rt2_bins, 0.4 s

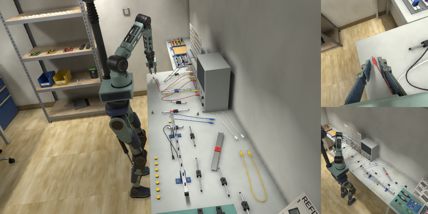R 254 552 79, 3 50 -86, 100 -7 0, 26. Base. Camera 274 -1473 994, 0 84 -55, 99 -7 -10

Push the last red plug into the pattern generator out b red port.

0 128 132 126 129 128 134 207 128 128 128
